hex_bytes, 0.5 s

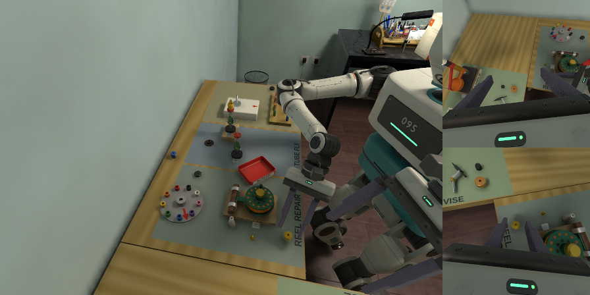R 192 672 368, -30 83 -48, -84 0 54, 48. L 233 457 208, -61 79 -8, -12 0 99, 128. Base. Camera 729, -1 69 73, 100 2 0

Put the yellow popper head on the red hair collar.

796809946800800800A06800800800800800800000800800800
